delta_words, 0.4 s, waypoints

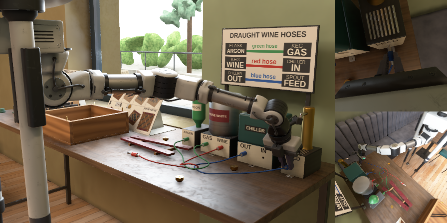R 401 404 1133, 34 87 35, 71 1 -71, 14. Base. Camera 454, 0 19 98, 100 0 0

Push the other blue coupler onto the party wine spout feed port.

R right 17 down 1 away 17 tipaway 0 close 14 B500500500
